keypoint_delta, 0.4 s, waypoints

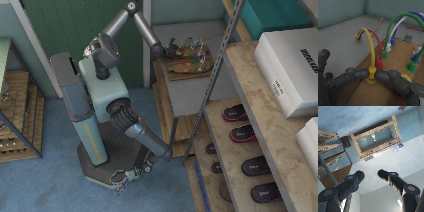R -230 1678 490, -94 7 -34, 30 -30 -91, 22, tips 0 -21 145, 23 103 129, 0 19 147, -23 103 129. L 198 1260 1294, 71 36 61, 65 0 -76, 6, tips 0 14 130, 23 -78 145, 0 -9 132, -23 -77 146. Base. Camera 2089, 4 84 54, 100 -4 0

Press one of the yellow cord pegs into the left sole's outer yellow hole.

R500500500t500501500i500500500m500500500r500500500 L498504498496502505504502496t500483488i500500500m500525480r500500500 B500500500
